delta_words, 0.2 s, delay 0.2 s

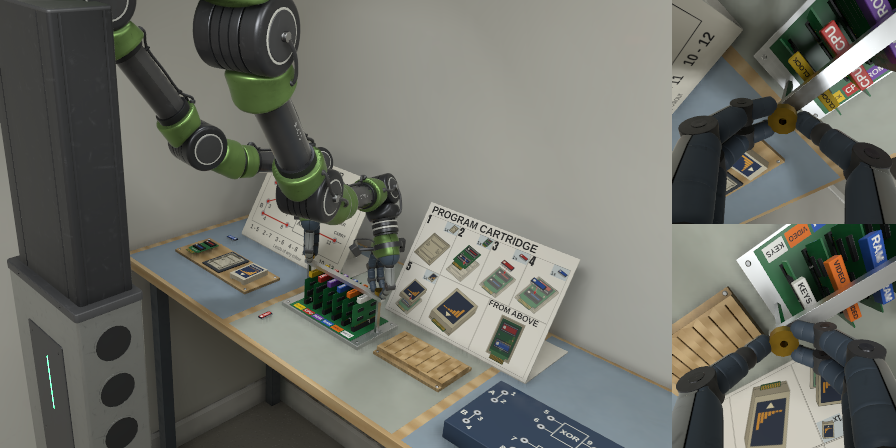R 146 823 1482, -2 100 9, -33 -9 94, 14, tips 0 -18 145, 12 14 146, -12 13 144. L -26 824 1655, 1 100 9, -4 9 -100, 15, tips 0 17 144, 12 -15 145, -12 -14 146. Base. Camera 1754, 2 41 91, 100 -5 0

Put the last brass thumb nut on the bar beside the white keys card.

R left 1 down 1 tipnear 1 cw 64 close 14t500513496i500489495m500489495 L away 2 cw 64 close 14t500488496i500509497m500508497 B500500500
